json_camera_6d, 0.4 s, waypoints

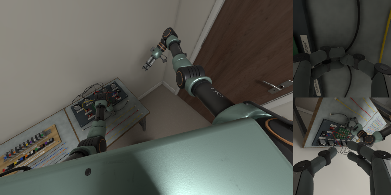R -7 -212 686, -63 65 44, -11 49 -87, 18, tips 0 -18 146, 12 17 147, -12 17 147. L -293 123 854, 2 51 86, 59 69 -42, 0, tips 0 5 129, 12 -4 131, -12 -3 131. Base. Camera 812, 0 -51 -86
{"right": {"position": [-0.007, -0.212, 0.686], "rotation": [0.773, 0.589, 0.235, -0.106, 0.486, -0.868], "gripper": 0.018, "thumb": [0.000, -0.018, 0.146], "index": [0.012, 0.017, 0.147], "middle": [-0.012, 0.017, 0.147]}, "left": {"position": [-0.293, 0.123, 0.854], "rotation": [0.806, -0.519, 0.285, 0.592, 0.690, -0.417], "gripper": 0.000, "thumb": [0.000, 0.005, 0.129], "index": [0.012, -0.004, 0.131], "middle": [-0.012, -0.003, 0.131]}, "base": [0.000, 0.000, 0.000]}

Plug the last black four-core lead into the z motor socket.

{"right": {"position": [-0.007, -0.212, 0.686], "rotation": [0.773, 0.589, 0.235, -0.106, 0.486, -0.868], "gripper": 0.018, "thumb": [0.000, -0.018, 0.146], "index": [0.012, 0.017, 0.146], "middle": [-0.012, 0.017, 0.146]}, "left": {"position": [-0.299, 0.011, 0.738], "rotation": [0.803, -0.576, -0.157, 0.418, 0.730, -0.541], "gripper": 0.000, "thumb": [0.000, -0.010, 0.117], "index": [0.012, 0.009, 0.122], "middle": [-0.012, 0.009, 0.122]}, "base": [0.000, 0.000, 0.000]}
